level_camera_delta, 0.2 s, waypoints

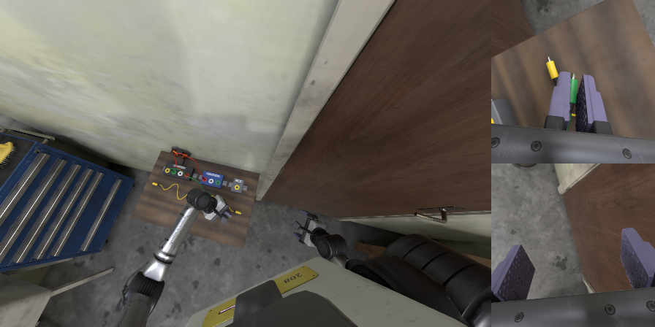R 249 773 -5, -26 87 41, 30 -33 89, 94. L -86 776 35, 54 78 -30, -70 23 -67, 11. Base. Camera 856, 0 94 34, 100 0 0

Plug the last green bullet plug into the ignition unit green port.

R500500500 L491496516516510508490 B500500500
